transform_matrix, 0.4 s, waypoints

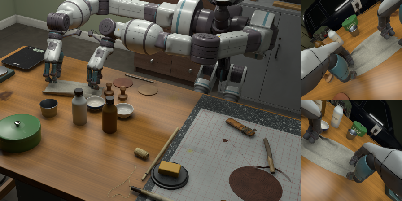R 682 -613 948, 2 1 -100, 98 20 2, 33, tips 21 32 154, 30 84 155, 6 85 155. L 640 -421 948, 1 0 -100, -99 -12 -1, 27, tips 22 -35 152, 30 -82 154, 6 -83 154. Camera 1947 360 1840, -78 -31 -54, -40 91 6
right matrix: -0.205 0.979 0.020 0.682 0.979 0.204 0.011 -0.613 0.007 0.022 -1.000 0.948; gripper: 0.033; thumb: 0.021 0.032 0.154; index: 0.030 0.084 0.155; middle: 0.006 0.085 0.155
left matrix: 0.121 -0.993 0.010 0.640 -0.993 -0.121 0.001 -0.421 0.000 -0.010 -1.000 0.948; gripper: 0.027; thumb: 0.022 -0.035 0.152; index: 0.030 -0.082 0.154; middle: 0.006 -0.083 0.154

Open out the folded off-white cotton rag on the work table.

right matrix: -0.205 0.979 0.020 0.681 0.979 0.204 0.012 -0.613 0.007 0.021 -1.000 0.938; thumb: 0.021 0.031 0.153; index: 0.029 0.084 0.155
left matrix: 0.121 -0.993 0.011 0.641 -0.993 -0.121 0.000 -0.422 0.001 -0.011 -1.000 0.938; gripper: 0.028; thumb: 0.021 -0.033 0.153; index: 0.030 -0.083 0.155
